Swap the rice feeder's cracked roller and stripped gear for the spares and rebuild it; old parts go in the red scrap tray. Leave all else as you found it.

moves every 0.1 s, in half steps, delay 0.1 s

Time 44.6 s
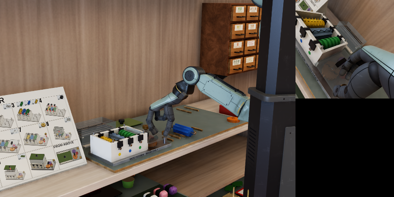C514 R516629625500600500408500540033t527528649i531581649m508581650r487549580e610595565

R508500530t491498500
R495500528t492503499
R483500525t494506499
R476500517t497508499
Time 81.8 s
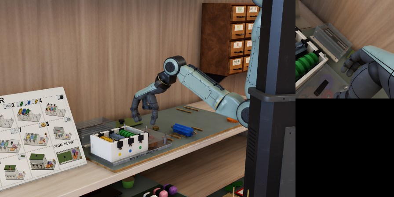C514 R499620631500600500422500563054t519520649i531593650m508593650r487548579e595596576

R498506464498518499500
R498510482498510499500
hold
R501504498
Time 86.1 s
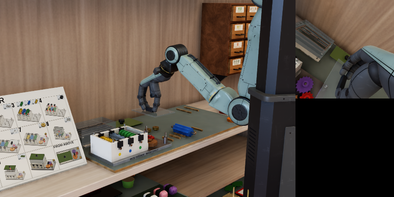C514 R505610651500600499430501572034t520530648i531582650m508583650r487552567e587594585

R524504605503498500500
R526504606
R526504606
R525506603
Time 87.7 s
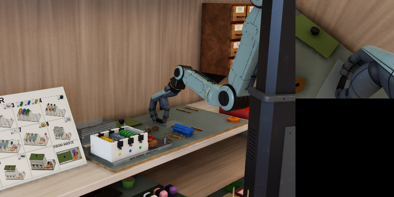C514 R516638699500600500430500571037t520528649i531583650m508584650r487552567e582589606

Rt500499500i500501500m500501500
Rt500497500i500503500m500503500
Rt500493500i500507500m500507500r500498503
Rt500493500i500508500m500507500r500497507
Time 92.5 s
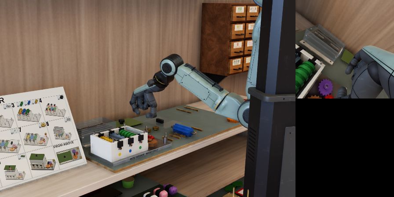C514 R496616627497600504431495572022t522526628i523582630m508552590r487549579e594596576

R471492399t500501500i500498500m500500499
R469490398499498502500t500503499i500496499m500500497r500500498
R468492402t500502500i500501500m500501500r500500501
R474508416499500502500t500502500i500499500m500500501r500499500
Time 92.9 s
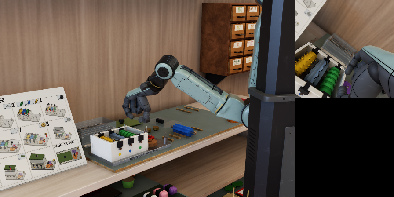C514 R489613605496600505430493572018t522529628i523580630m508552588r487549578e592596575

R481522433i500502501r500500501
R489528460i500501500
R495526487
R500516500
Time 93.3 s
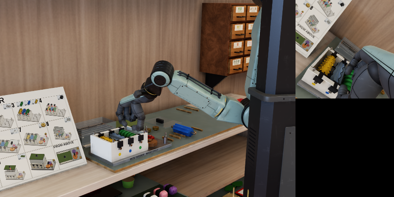C514 R485618593495600505431493572018t522530628i523582630m508553590r487549580e592596574

R500506503500500500500
R500500500
hold
hold
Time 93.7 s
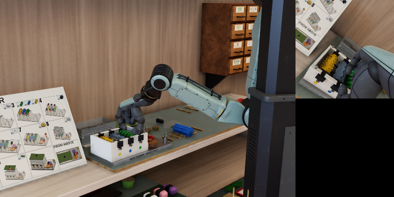C514 R485619593495600505431493572018t522530628i523582630m508552590r487549580e592596574

hold
hold
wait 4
R499510502
R499520502
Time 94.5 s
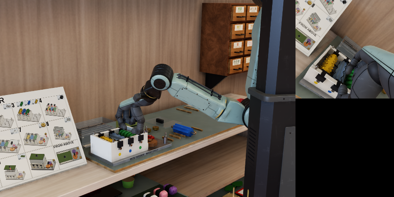C514 R485620593495600505431493572018t522530628i523582630m508552590r487549580e593596574

R499528502
R499532502
R500526500
R500514500
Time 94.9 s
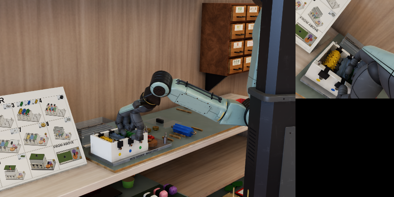C514 R485626593496600505431493572018t522530628i523582630m508552590r487549580e594596574

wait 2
Rt500501500i500499500
Rt500505500i500496500
hold
Ri501496500
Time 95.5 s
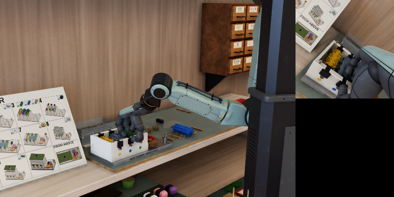C514 R485627593495600505431493572014t522533628i523580630m508552590r487549580e595596574

Rt500502500i501496501
Rt500497500i501496501
Ri500496501
Rt500497500i500495500
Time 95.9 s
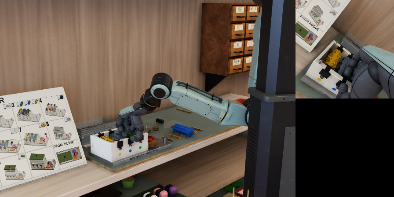C514 R485627593495600505431493572011t522533629i524575630m508552589r487549580e595596574

Ri500495500
Ri500495500
Ri501495500
Rt500502499i500499499
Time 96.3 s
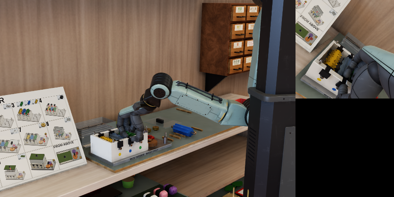C514 R485627593495600505431493572010t522532629i525569631m508552589r487549580e595596574

R501502498t500504499i500498498m500500497r500500497
Rm500500496r500500496
Rt500503499i500497499
Ri501496499m500500496r500500497
Rt500503499i501495498m500500496r500500497
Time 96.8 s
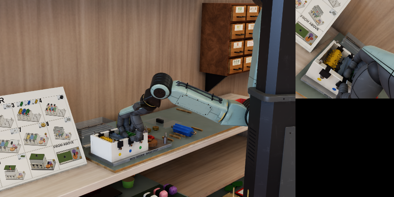C514 R485627593495600505431493572008t523535628i524570630m508553586r487549576e595596574

Rm500500496r500500497
Rm500500496r500501497
Rm500500496r500501497
hold
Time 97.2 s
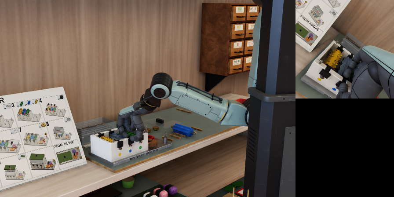C514 R485627593495600505431493572007t523535629i524571631m508553580r487549572e595596574

Rm500501497r500501497
R500496500
R500486500
R500470500i501495498m500501499r500501499
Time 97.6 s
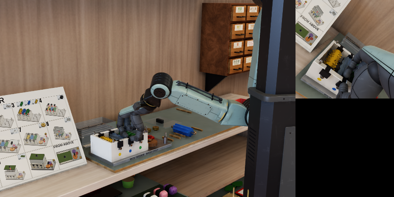C514 R485626593495600505431493572008t523535629i524570631m508554577r487551569e594596574

R500456500
R497450515
R494458547
R492472577
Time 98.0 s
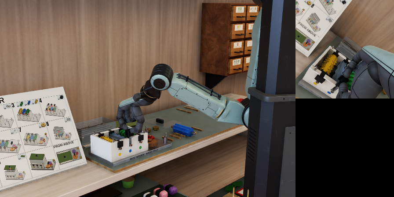C514 R485618594495600505431493572008t523536629i525571631m508554576r487551568e592596574

R491486596
R491496604
R490500605
R489502607
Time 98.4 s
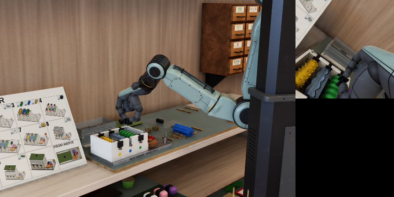C514 R483614614496600504431494572008t523536629i525571631m508554576r487551568e586595577

R489500607502500501500
R490500605
R489500607
R491512604
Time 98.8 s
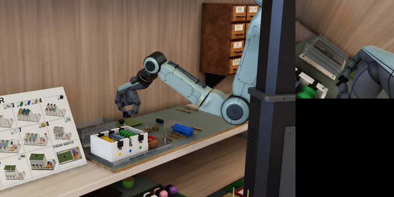C514 R481614637495600504430494571008t523536629i525571631m508554576r487551568e579593583

R491534594
R492560570502500501500
R498584535
R500590510
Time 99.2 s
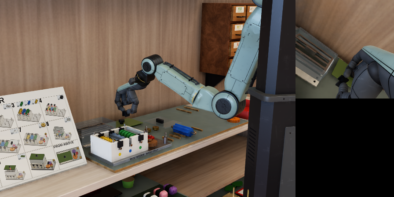C514 R479621658496600504430494571008t523536629i525571631m508555576r487551568e574591591

R501580498
R500560497
R500540497
R500524497t500501499i500497499
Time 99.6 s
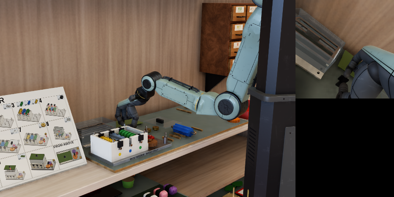C514 R479638659495600504430494571008t523536629i525571631m508555576r487551568e576592590

Rt500501500i500499500
Rt500499500i500501500
hold
Rt500498500i500502500
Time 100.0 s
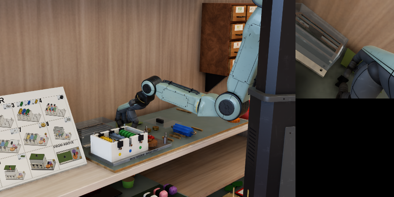C514 R478641659495600505430493571008t523536629i524571631m508555576r487551568e576592589

Rt500498500i500502500
Rt500495500i499505500m500500501r500500501
Rt500493500i499510499m500499506r500498505
Rt500496500m500500507r500499506
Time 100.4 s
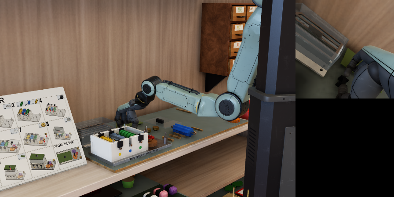C514 R478641659495600505430493571017t523530629i524577631m508554578r487551569e577592589

Rt500499500i499505500m500500507r500499507
Rt500502500m500500506r500499506
Rt500502500m500499505r500498505
Rt500502500m500499504r500499503
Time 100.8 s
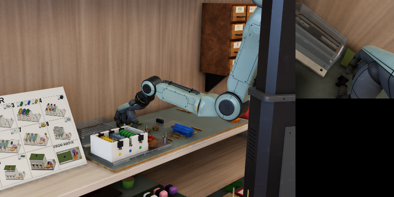C514 R478641659495600505430493571019t522529629i523582631m508553587r487549578e577592589

Rm500499503
Rr500500501
R500494500
R500484500
R500468500
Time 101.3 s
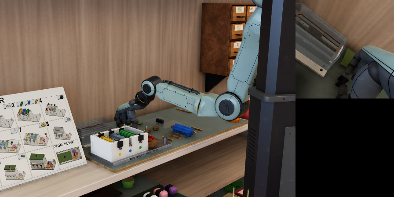C514 R478641659495600505430493571018t523531629i523582631m508552590r487548580e577592589

R500446500
R499426494
R496412485498500499500
R489420463498500496500
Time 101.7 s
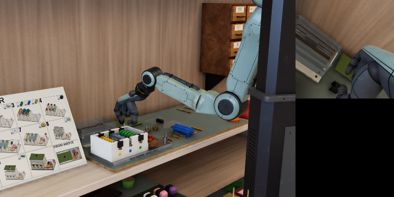C514 R478629658495600505430493571018t523531629i523582631m508552590r487548580e576592590

R481450433495500494500
R474478408493500493500
R471492399491500491500
R471498399491500491500
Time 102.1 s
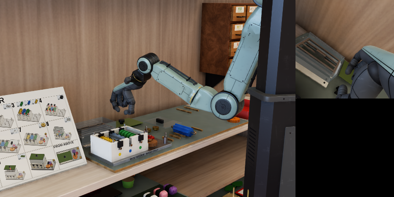C514 R475617645498600502430497572018t523531629i523582631m508552590r487548580e572591588

R472502400491500491500
R473502406493500493500
R475502414492500494500
R481504433493500495500
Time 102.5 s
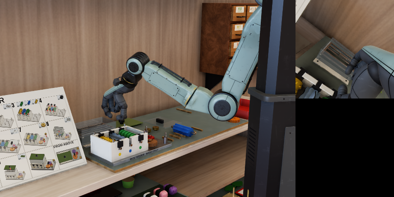C514 R468617620504600497431505572018t523531629i523582631m508552590r487548580e567590582

R489510463
R496514485
hold
hold
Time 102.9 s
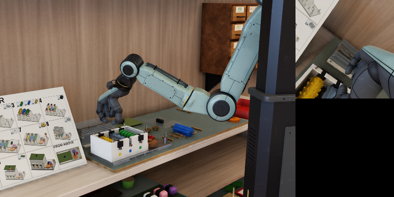C514 R466619613506600495431508572018t523531629i523582631m508552590r487548580e566590581

R500500500498500499500
hold
hold
R500508500
